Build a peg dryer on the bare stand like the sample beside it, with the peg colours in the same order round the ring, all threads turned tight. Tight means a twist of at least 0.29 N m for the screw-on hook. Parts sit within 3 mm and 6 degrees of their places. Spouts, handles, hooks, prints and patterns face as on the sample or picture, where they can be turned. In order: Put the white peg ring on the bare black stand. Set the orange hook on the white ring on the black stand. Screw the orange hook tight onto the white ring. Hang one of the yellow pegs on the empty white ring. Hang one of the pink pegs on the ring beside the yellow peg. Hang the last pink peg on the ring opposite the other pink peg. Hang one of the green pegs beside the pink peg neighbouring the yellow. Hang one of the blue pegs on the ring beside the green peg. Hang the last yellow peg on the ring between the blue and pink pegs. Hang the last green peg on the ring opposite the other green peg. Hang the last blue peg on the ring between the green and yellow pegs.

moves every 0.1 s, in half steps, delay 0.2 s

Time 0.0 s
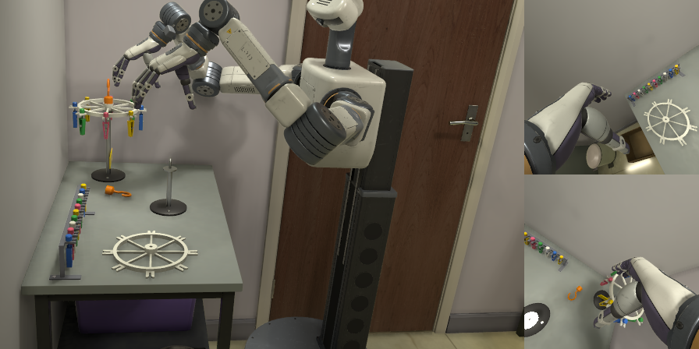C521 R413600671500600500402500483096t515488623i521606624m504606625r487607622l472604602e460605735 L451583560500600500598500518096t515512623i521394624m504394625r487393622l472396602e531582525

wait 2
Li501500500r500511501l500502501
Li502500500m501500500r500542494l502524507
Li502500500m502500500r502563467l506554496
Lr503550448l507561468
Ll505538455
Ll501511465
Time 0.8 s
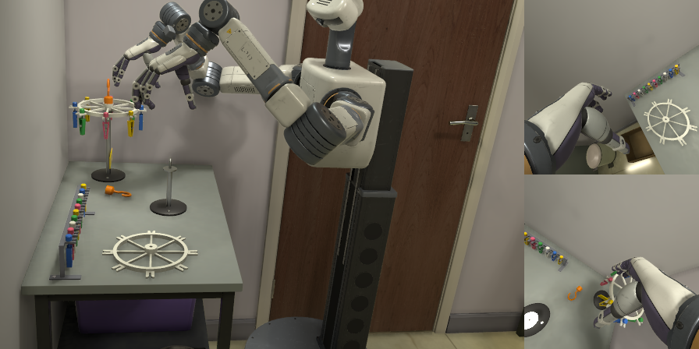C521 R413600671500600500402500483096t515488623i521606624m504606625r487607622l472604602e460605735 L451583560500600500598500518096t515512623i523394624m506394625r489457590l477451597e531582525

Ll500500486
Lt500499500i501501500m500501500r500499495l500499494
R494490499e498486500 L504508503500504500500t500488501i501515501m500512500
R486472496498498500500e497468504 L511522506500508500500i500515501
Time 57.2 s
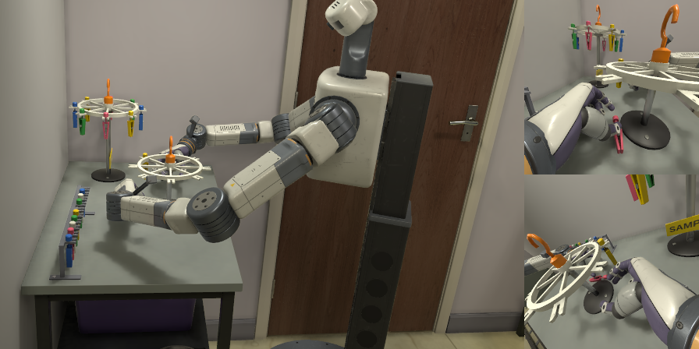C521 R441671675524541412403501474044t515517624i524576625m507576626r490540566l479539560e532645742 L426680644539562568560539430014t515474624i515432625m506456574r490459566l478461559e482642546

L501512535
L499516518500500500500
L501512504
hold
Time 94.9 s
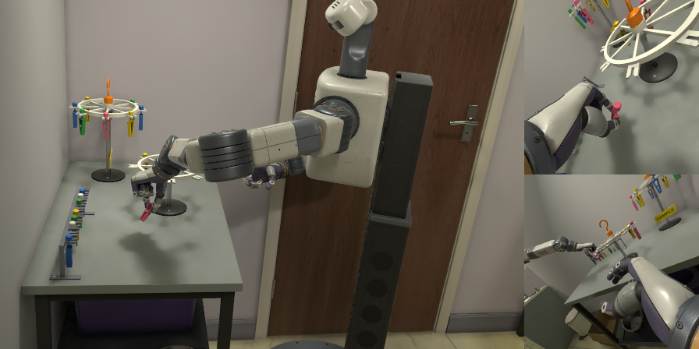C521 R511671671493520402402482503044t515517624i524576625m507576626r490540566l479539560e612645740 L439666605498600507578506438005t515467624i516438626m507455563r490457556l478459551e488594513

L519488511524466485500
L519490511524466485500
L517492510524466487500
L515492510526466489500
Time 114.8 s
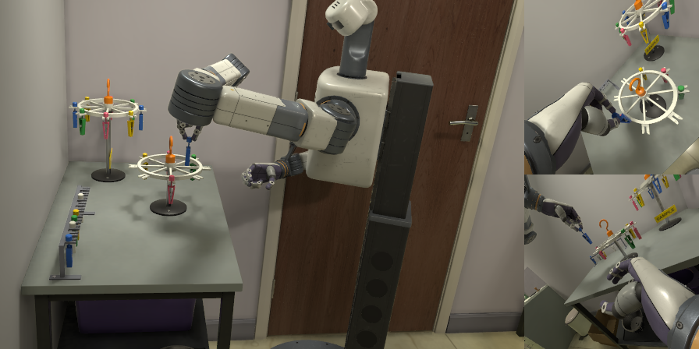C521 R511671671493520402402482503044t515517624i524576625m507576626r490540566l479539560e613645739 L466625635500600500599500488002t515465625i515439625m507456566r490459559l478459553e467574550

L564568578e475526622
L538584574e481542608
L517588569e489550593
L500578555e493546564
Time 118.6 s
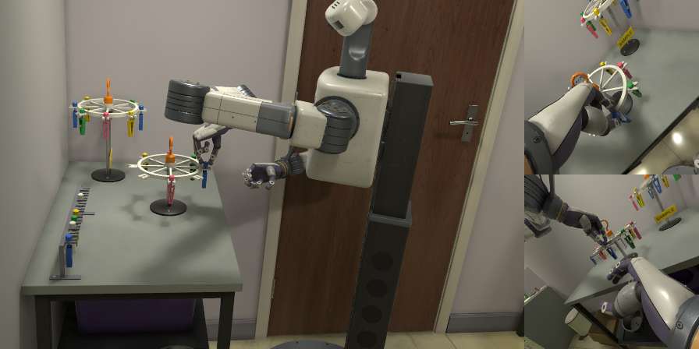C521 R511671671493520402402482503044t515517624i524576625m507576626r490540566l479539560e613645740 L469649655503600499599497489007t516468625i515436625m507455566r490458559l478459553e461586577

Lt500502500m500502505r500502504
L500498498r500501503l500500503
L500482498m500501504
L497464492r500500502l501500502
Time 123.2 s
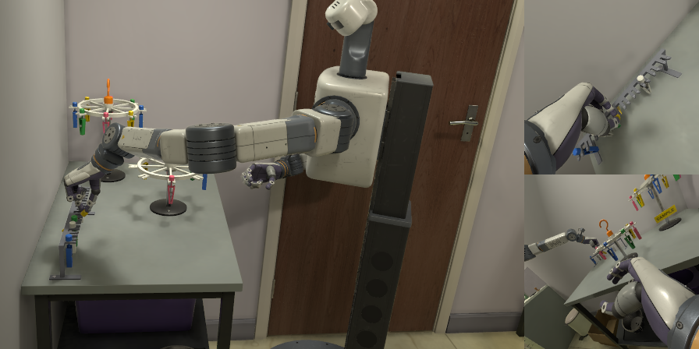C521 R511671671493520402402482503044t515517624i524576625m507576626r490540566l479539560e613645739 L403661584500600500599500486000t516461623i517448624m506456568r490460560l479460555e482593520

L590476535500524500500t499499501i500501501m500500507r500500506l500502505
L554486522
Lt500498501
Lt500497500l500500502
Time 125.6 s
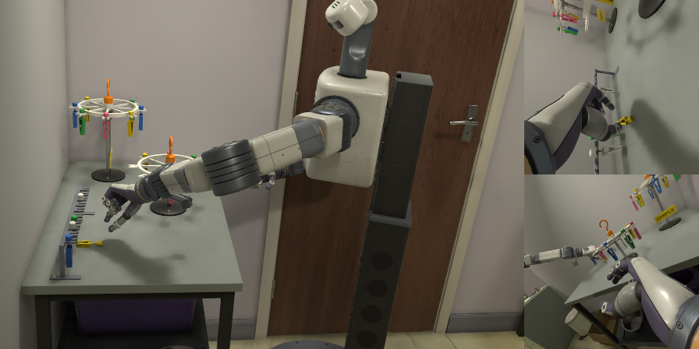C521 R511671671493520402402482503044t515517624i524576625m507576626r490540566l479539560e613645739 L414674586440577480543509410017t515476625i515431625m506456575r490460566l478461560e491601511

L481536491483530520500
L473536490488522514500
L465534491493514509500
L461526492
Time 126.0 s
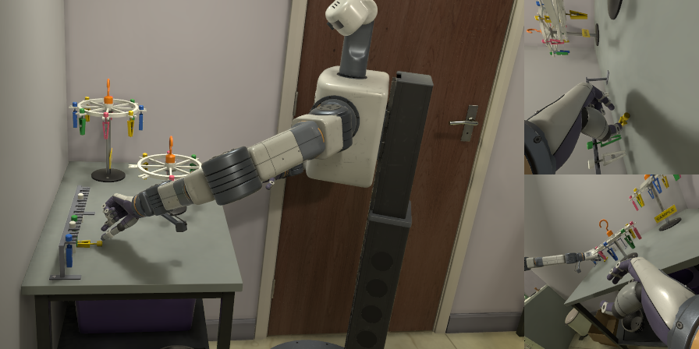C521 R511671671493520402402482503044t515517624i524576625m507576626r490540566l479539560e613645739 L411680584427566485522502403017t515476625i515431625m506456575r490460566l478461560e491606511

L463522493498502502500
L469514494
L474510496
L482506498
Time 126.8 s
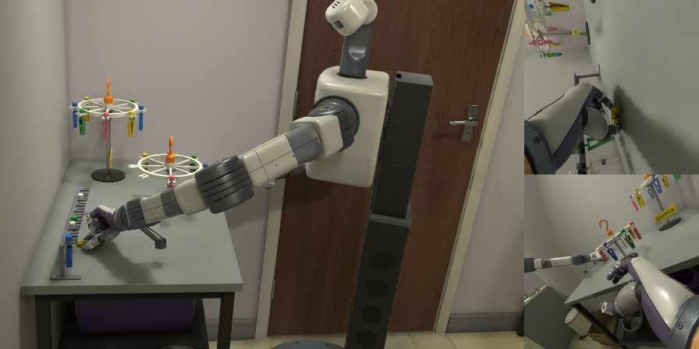C521 R511671671493520402402482503044t515517624i524576625m507576626r490540566l479539560e613645739 L401686583424564486518500402017t514476625i515430625m506456575r490460566l478461560e488610515

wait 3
Lt501494500i500505500
hold
L500502500t501494500i501505500
Lt501494500i501506500
Lt501494500
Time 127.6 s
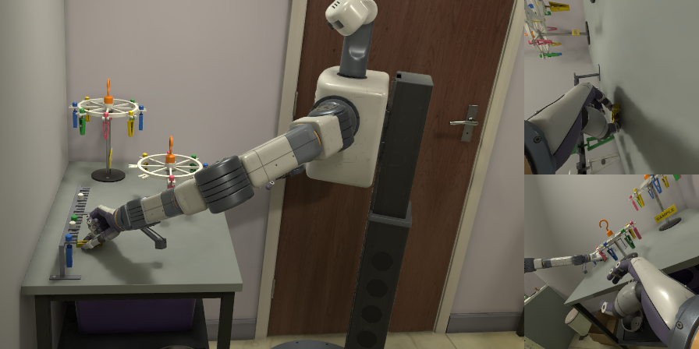C521 R511671671493520402402482503044t515517624i524576625m507576626r490540566l479539560e613645739 L401686582424564486518500402010t514471625i515434626m506456574r490460566l478461560e488610515

Lt500494500i500506500
Lt500498499i500504499
Lt501494498i501508498m500500498r500500499l501500498
Lt502491497i502511497m500500497r500500497
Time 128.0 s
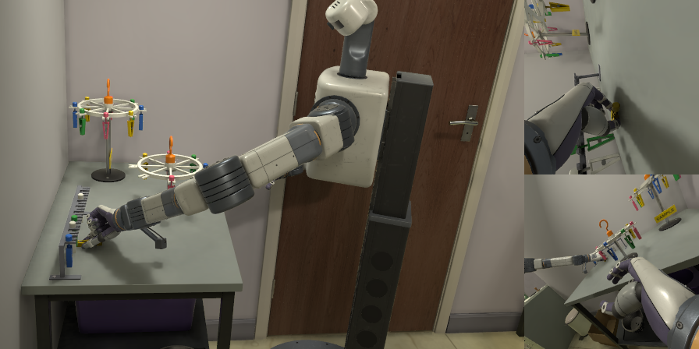C521 R511671671493520402402482503044t515517624i524576625m507576626r490540566l479539560e613645739 L401686583424564486518500402006t514468625i515437626m506456574r490460566l478461560e488610515

Li502510497m500500497l501500497
Lt501490497i502511497m500500497r500500497
Lm500500497r500500497l501500497e504512499
Lm500500497r500500497e511520495
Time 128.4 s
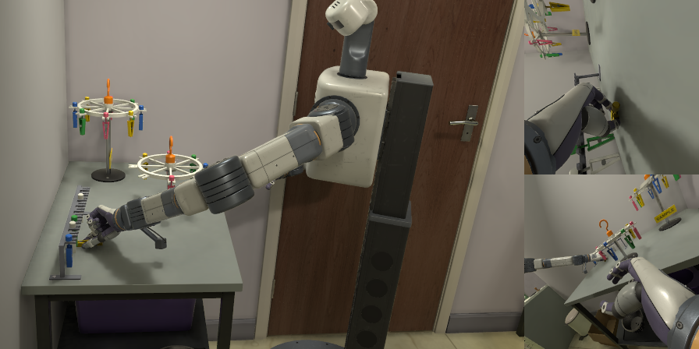C521 R511671671493520402402482503044t515517624i524576625m507576626r490540566l479539560e613645739 L401686583424564486518500402005t515467624i515438626m506456571r490460563l479461557e488610515

Lm500500497r500500497l500500498e515526494
Lm500500497r500500497l500500498e515526494
Le515528496
Lm500500497r500499498l500499498e517530496
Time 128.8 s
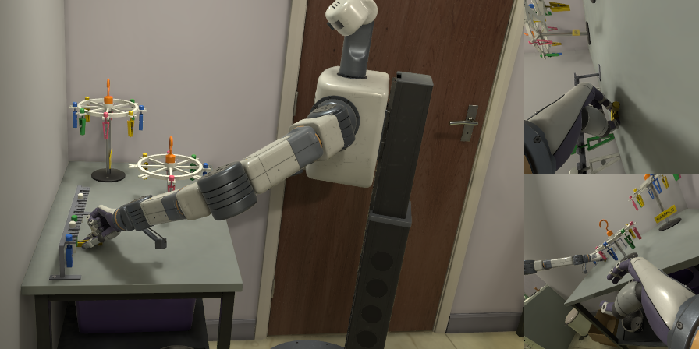C521 R511671671493520402402482503044t515517624i524576625m507576626r490540566l479539560e613645740 L401686583424564486518500402005t515467624i515438626m506456567r491460559l479461554e490614514

Le516532498
Le516530498
Lm500499498r499499499l500499499e516530498
Le516532500
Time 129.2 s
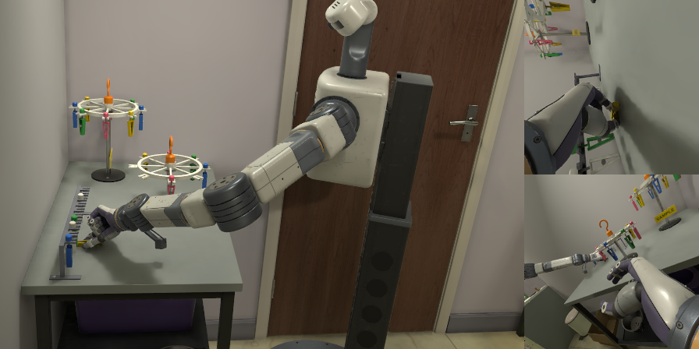C521 R511671671493520402402482503044t515517624i524576625m507576626r490540566l479539560e613645740 L401686583424564486518500402005t515467624i515438626m506456565r491459558l479460552e494620514

Le518536502
Lm500500499r500499499l500499499e520536503
Le522540505
Le521542507
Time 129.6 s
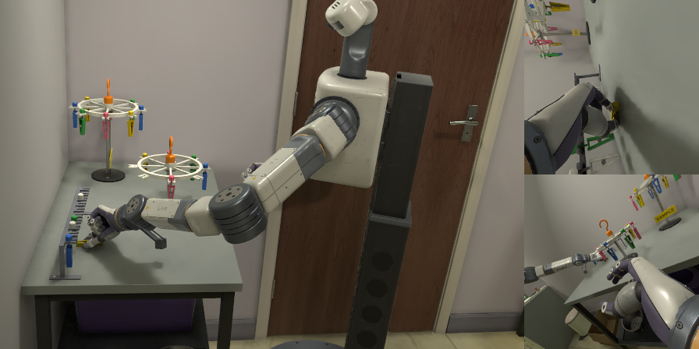C521 R511671671493520402402482503044t515517624i524576625m507576626r490540566l479539560e613645740 L401686583424564486518500402005t515467624i515438626m506455563r490458556l478458551e497626514

Le519538507
hold
L506500501
L520492503
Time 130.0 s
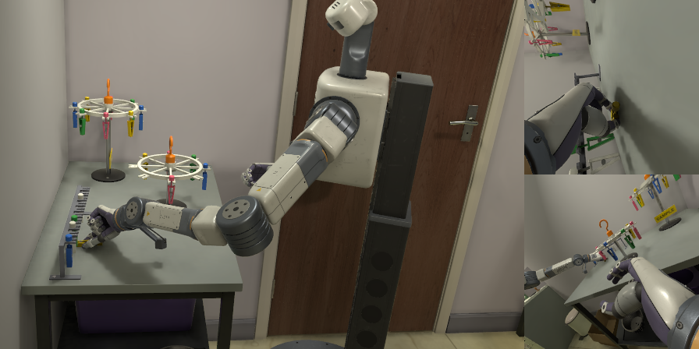C521 R511671671493520402402482503044t515517624i524576625m507576626r490540566l479539560e613645740 L401686583424564486518500402005t515467624i515438626m506455563r490458556l478458551e500632515

L540488506
L555482510t501494498i501508497m500500501r500499500
L563484513503496496500t500495499i500506498m500501502r500500502l501501502
L558482518507486493500m500501503r500500503
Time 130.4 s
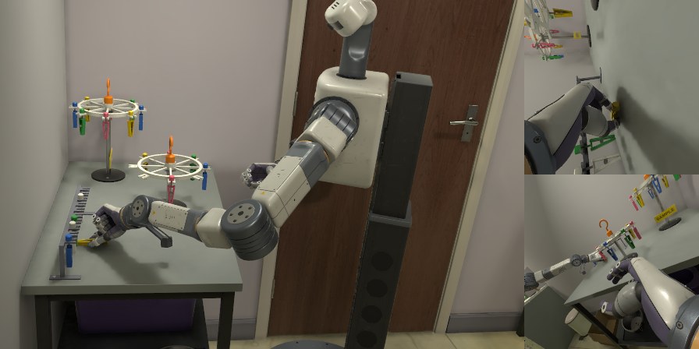C521 R511671671493520402402482503044t515517624i524576625m507576626r490540566l479539560e613645740 L407685583424564486518500402005t515467624i516438626m506455563r490458556l478458551e505633512

L548484519512476488500m500501503l501501503
L536484519514468484500m500500503r500500502l500501502
L526484520517466482500
L520486519517464480500e506544531
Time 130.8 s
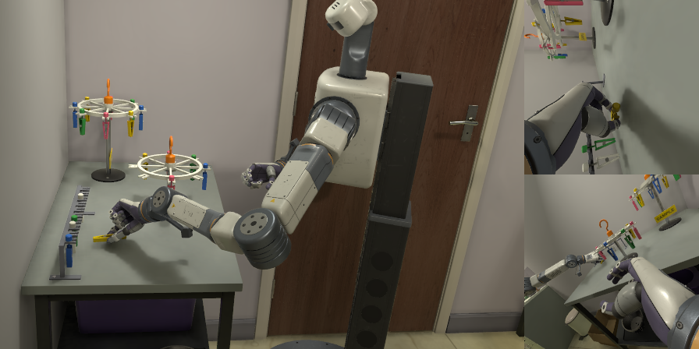C521 R511671671493520402402482503044t515517624i524576625m507576626r490540566l479539560e613645740 L417682587431570481531505405005t514468625i515438626m507456566r490458559l479459554e510638512

L518488519517464480500
L518488517515464480500
L516488516515466480500
L516486516517466482500
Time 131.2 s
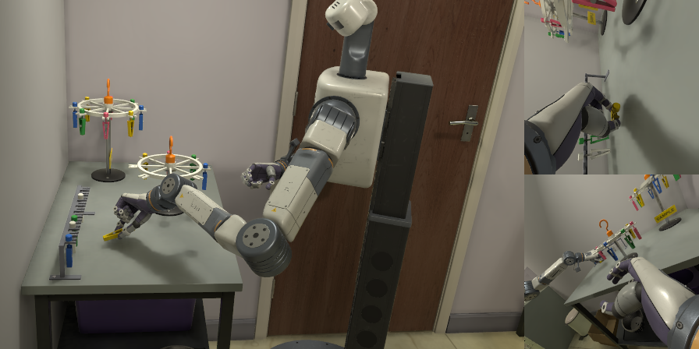C521 R511671671493520402402482503044t515517624i524576625m507576626r490540566l479539560e613645740 L422680590447581475554509416006t514468625i515438626m507456567r490458560l478460554e511645518

L516488516517466482500
L518488517517464482500
L518486517519464482500
L518488515518466484500
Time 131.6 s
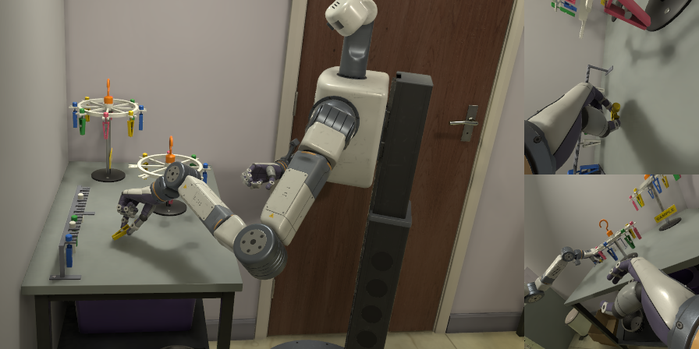C521 R511671671493520402402482503044t515517624i524576625m507576626r490540566l479539560e613645740 L425677593463589474573510432006t514468625i515438626m507456567r490458560l478460554e509651524

L520488515520466487500
L522488515520466489500
L522488515522464489500
L524488514522464489500
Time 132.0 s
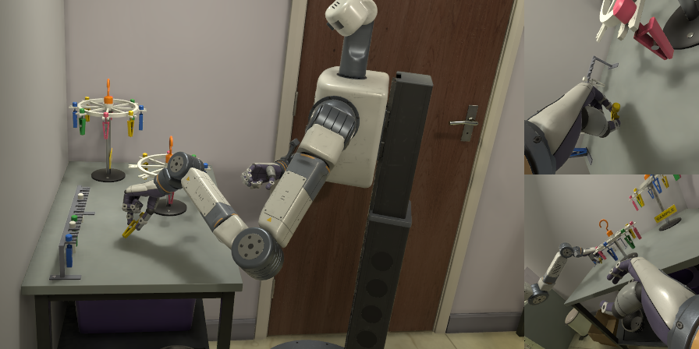C521 R511671671493520402402482503044t515517624i524576625m507576626r490540566l479539560e613645740 L430675596477595480587510452006t514468625i515438626m507456567r490458560l478460554e509656531

L524488514523464491500
L525488512523466495500
L525488512523466497500
L527488512523466497500
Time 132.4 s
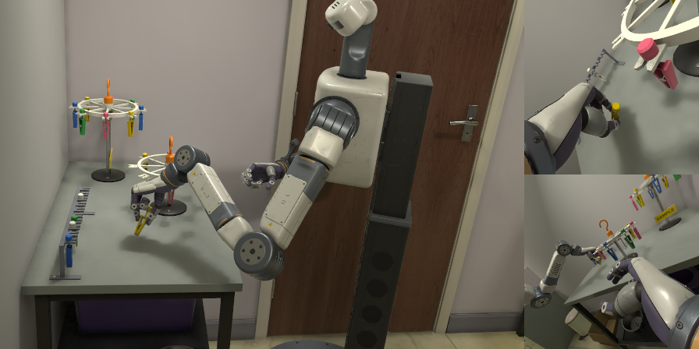C521 R511671671493520402402482503044t515517624i524576625m507576626r490540566l479539560e613645740 L435673599487599491596511476006t514468625i515438626m507456567r490458560l478460554e511662537

L528488514525464497500
L529488512524464499500
L531488512526464502500
L531488512526466504500
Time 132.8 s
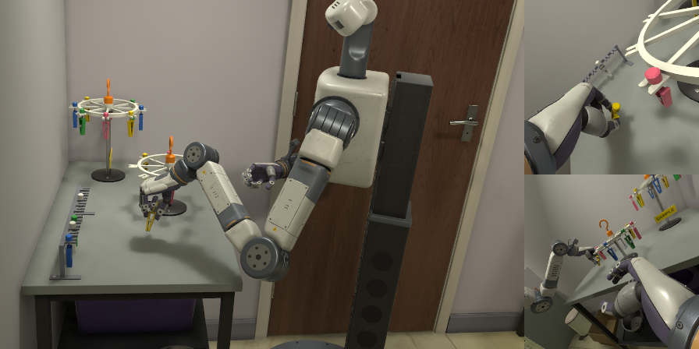C521 R511671671493520402402482503044t515517624i524576625m507576626r490540566l479539560e613645740 L441670602488599506599511504006t514468625i515438626m507456567r490458560l478460554e516667544

L533490513524466503500
L533490513524466503500
L532488515523466505500
L532488517523466507500e537520536
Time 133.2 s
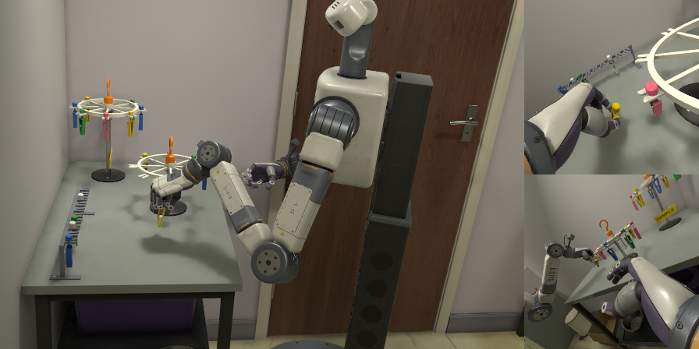C521 R511671671493520402402482503044t515517624i524576625m507576626r490540566l479539560e613645740 L446668605484597517596511525006t514468625i515438626m507456567r490458560l478460554e523672551

L536490519523466507500
L537488521525466508500
L539490526525466506500
L540488530523466507500
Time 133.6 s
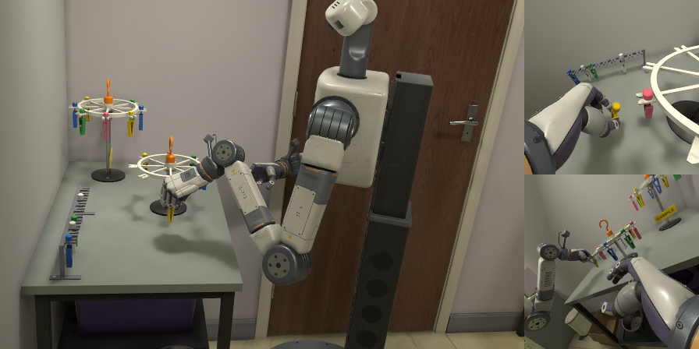C521 R511671671493520402402482503044t515517624i524576625m507576626r490540566l479539560e613645740 L452666609474592528587510548006t514468625i515438626m507456567r490458560l478460554e531676558

L543488536523466507500
L548488543523464509500e546510561
L553488554523466509500
L557488567521468509500
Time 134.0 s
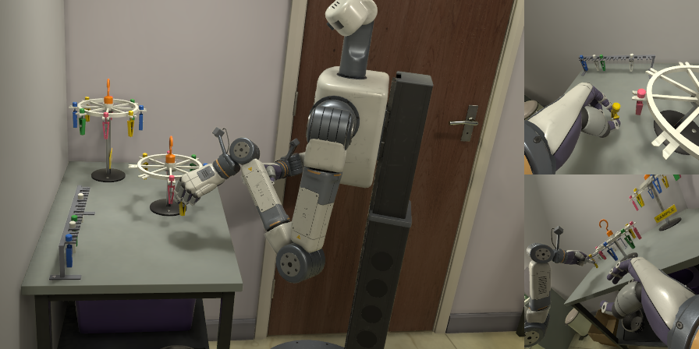C521 R511671671493520402402482503044t515517624i524576625m507576626r490540566l479539560e612645740 L462663617460584536571504571006t514468625i515438626m507456567r490458560l478460554e540679570

L553488568517474508500t502493498m500500501r500501501e533500565
L544490561511480508500e504498541
L527494540505488505500e486498516
L511498520e485498506
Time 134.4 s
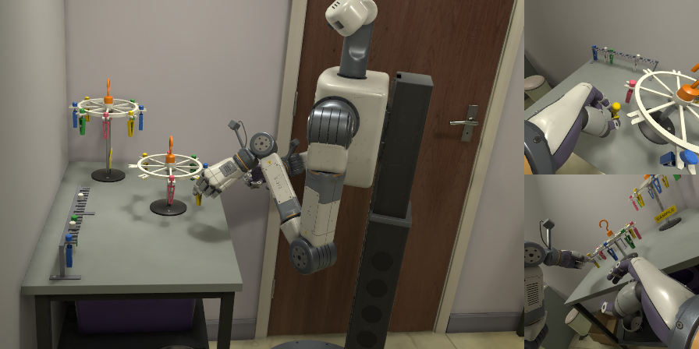C521 R511671671493520402402482503044t515517624i524576625m507576626r490540566l479539560e612645740 L470661628450579537559500581005t515467625i515438626m507456568r490459560l478460554e546679581

hold
Lt500494499
hold
hold
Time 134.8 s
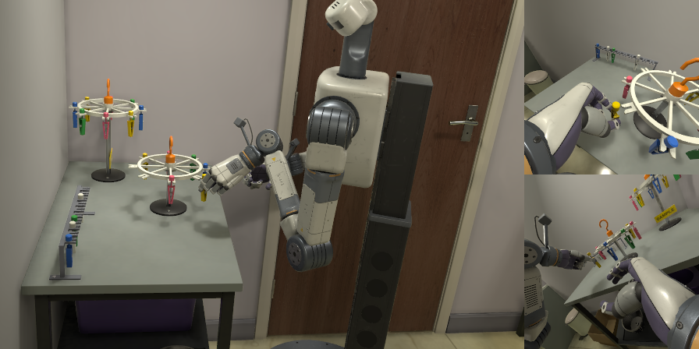C521 R511671671493520402402482503044t515517624i524576625m507576626r490540566l479539560e613645740 L472660631449578536557500582005t515467625i515438626m507456568r490459561l478460554e545679582

L493500507496502499500e486500502
L486500512494502501500e469498504
L481502518494502501500e467498505
L482502516
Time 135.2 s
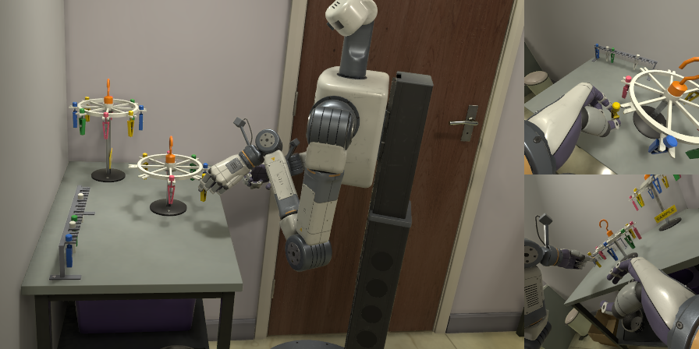C521 R511671671493520402402482503044t515517624i524576625m507576626r490540566l479539560e613645740 L470660632449579535558502582005t515467625i515438626m507456568r490459561l478460554e542679582

L482500514e477498509
L484500512e473498504
L484502510e478498501
L489506507
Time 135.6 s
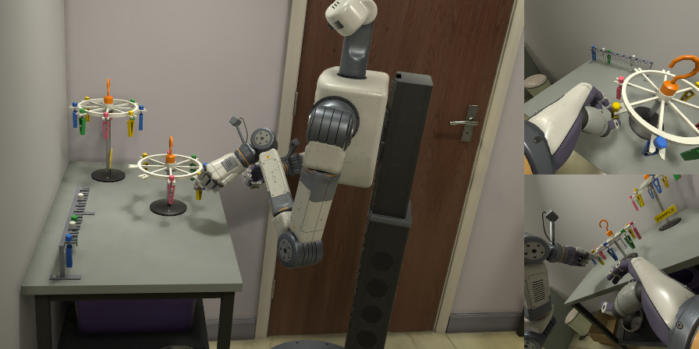C521 R511671671493520402402482503044t515517624i524576625m507576626r490540566l479539560e613645740 L467661634449579534558503581005t515467625i515438626m507456568r490459561l478460554e537678584

L494504503
hold
hold
Lt500495499i501505499
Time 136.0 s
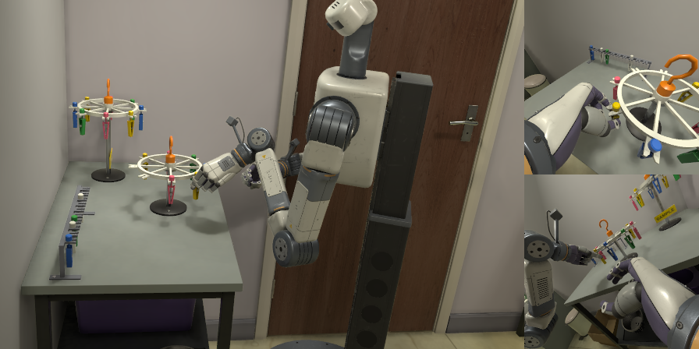C521 R511671671493520402402482503044t515517624i524576625m507576626r490540566l479539560e613645740 L466661635449579534558502581005t515467625i515438626m507456568r490459561l478460554e536678584

L500502500498500500500t500498500i500502500
Lt500501500i500499500
Lt500503500i500497500
Lt500505500i500495500
Lt500507499i500494499m500500502r500500502l500500502
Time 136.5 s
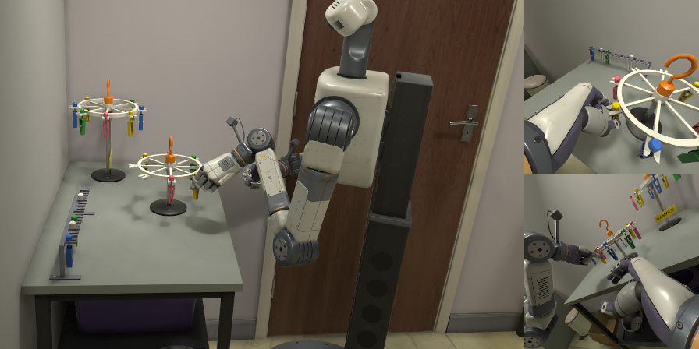C521 R511671671493520402402482503044t515517624i524576625m507576626r490540566l479539560e613645740 L466662635449579534558503581008t515469625i515436626m507456568r490459561l478460554e536678584

Lt500505499i500497499m500501504
Lt500502500r500500503l500500503
Li500501500m500501503
L513498492m500500502r500500502
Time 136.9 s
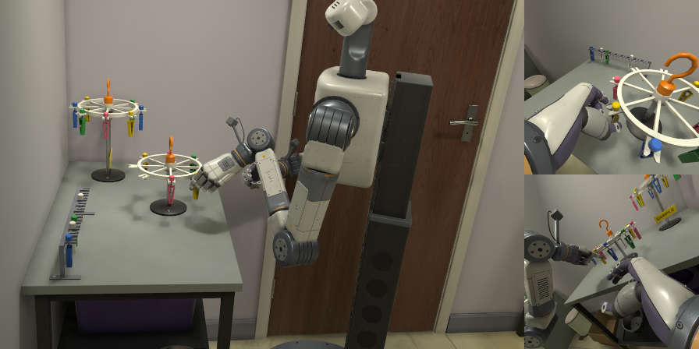C521 R511671671493520402402482503044t515517624i524576625m507576626r490540566l479539560e613645740 L466662635449579534558503581016t515475624i515431625m507457571r490459562l478460556e536678584

L527496482r500500502l500500501
L537494469500502500500t500500499m500499501
L532492460498506498500
L503486448495514493500l501501501e492500454
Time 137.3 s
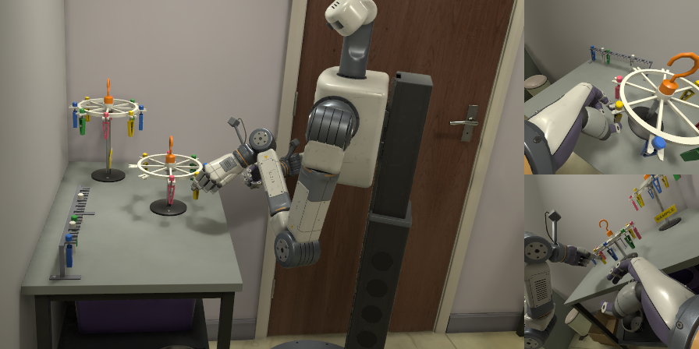C521 R511671671493520402402482503044t515517624i524576625m507576626r490540566l479539560e613645740 L469661633449579533558503581015t515475625i515432625m507457573r490459565l478460558e539679581

L468480437490524488500e461496450
L442474427486532486500e436492449
L432474426484536486500e430486450
L425474429482536485500e426480449
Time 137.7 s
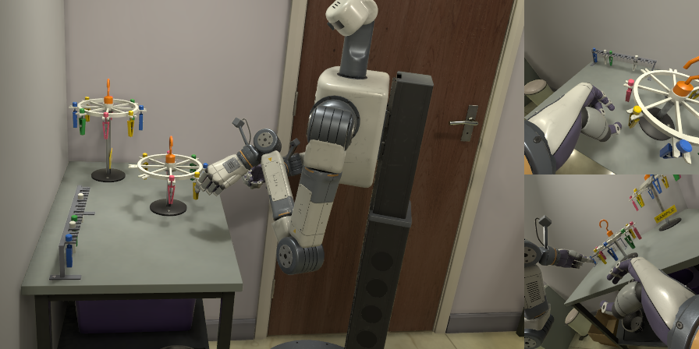C521 R511671671493520402402482503044t515517624i524576625m507576626r490540566l479539560e613645739 L468658623457583535567503574015t515475624i515432625m507456574r490459566l479461559e533678572

L420478434482536487500e424474449
L416480438482536487500e424470449
L413484441481536489500
L409484443479536491500
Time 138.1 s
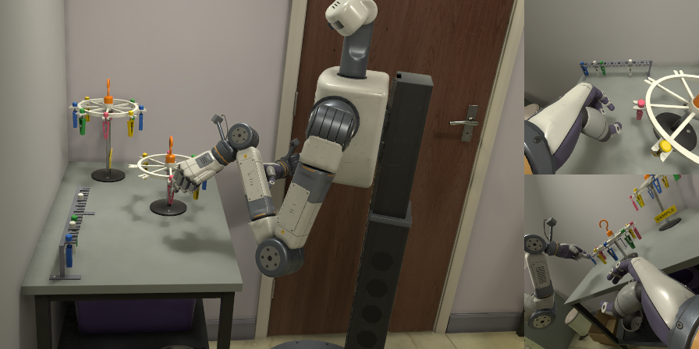C521 R511671671493520402402482504044t515517624i524576625m507576626r490540566l479539560e613645740 L454654609474591533583504555015t515475624i515432625m507456574r490459566l479461559e519674562

L407486447479536491500
L405488446479534493500
L404490448479534493500
L403494446479536493500
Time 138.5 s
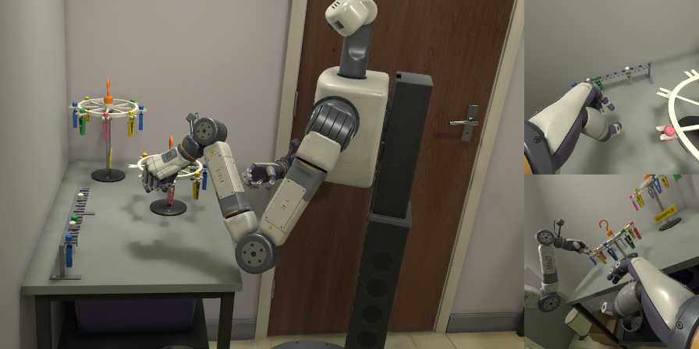C521 R511671671493520402402482504044t515517624i524576625m507576626r490540566l479539560e613645740 L437651598488596525594504533015t515475624i515432625m507456574r490459566l479461559e506666553

L399496445479536493500
L397504445480534495500
L397510445480532497500
L399522445482530498500
